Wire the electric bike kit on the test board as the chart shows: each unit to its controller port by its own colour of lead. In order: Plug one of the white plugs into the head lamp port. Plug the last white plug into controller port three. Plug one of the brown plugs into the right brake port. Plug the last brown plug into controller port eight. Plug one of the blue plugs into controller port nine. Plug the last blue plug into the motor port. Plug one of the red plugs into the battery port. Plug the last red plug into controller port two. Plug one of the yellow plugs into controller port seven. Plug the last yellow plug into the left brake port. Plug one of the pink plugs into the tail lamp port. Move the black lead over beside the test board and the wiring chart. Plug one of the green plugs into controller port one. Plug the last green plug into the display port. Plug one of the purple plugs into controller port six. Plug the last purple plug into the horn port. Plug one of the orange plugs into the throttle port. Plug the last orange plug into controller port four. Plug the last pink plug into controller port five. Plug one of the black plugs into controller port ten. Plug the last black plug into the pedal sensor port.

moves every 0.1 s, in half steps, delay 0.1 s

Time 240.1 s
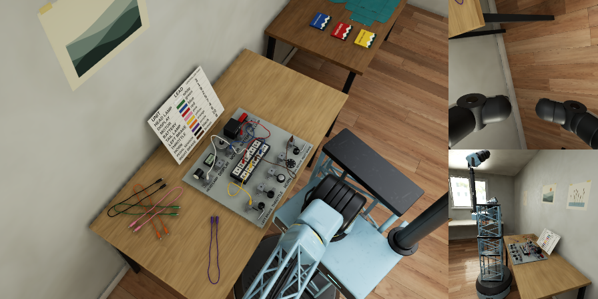C558 R548842226458581541550559437024t500476658i530624657m500523660r470624657e505732266

B500500433
B500500429
B500500426
R499498502 B500500424
B500500422
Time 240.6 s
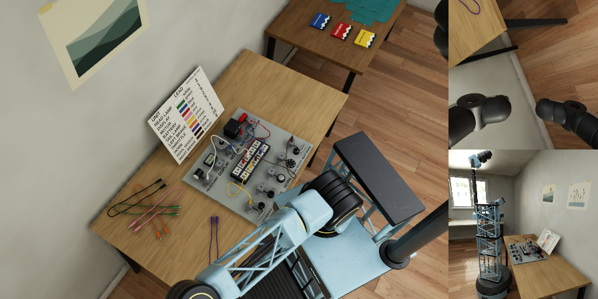C558 R511842243470581551532559426024t500476658i530624657m500523660r470624657e480732291

B500500421
B500500420
B500500420
B500500421
B500500422
